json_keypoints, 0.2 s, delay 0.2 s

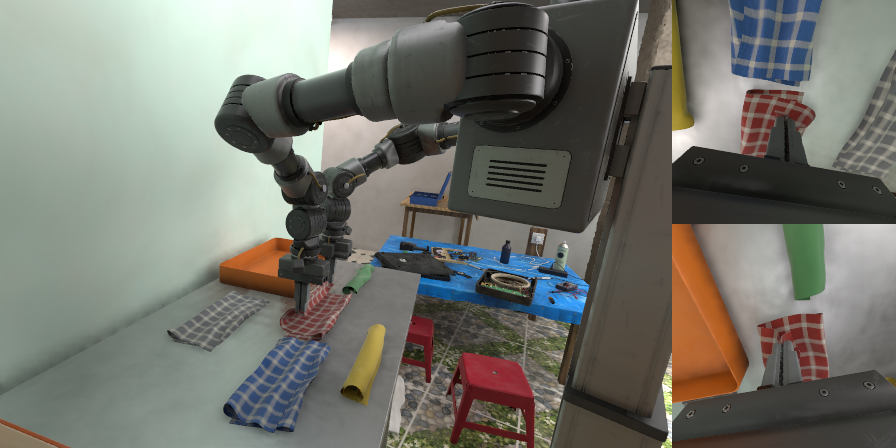R 558 -89 65, 0 0 -100, -93 -37 0, 2. L 476 112 66, 0 -1 -100, 93 37 0, 2. Base. Camera -73 700 452, 61 -77 -21, -77 -63 8
{"right": {"points": [558.3, -89.4, 184.8, 568.0, -85.4, 64.7, 547.8, -93.5, 64.8]}, "left": {"points": [475.7, 112.4, 185.8, 486.5, 115.7, 65.8, 465.7, 107.4, 65.8]}, "base": [0.0, 0.0, 0.000]}

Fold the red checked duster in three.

{"right": {"points": [548.0, -93.9, 173.7, 557.0, -90.4, 53.7, 538.4, -97.9, 53.8]}, "left": {"points": [465.3, 109.5, 173.5, 475.5, 113.0, 53.5, 455.4, 105.0, 53.5]}}
